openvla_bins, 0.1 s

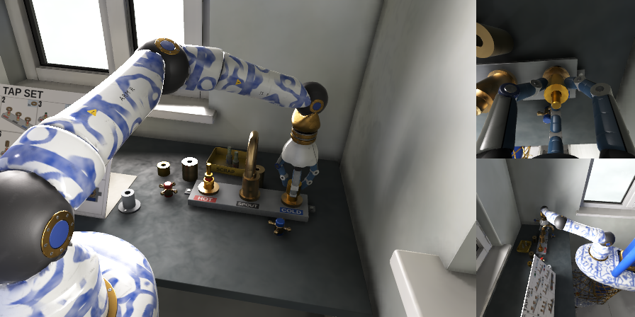R 147 73 846, -4 81 58, 74 42 -52, 31, tips 0 -23 146, 21 12 146, -20 12 146. Base. Camera 564, 6 -85 -52

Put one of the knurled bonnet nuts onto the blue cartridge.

129 127 128 125 164 151 29 128 128 128 128 128 128 128 128 128 128 128 128
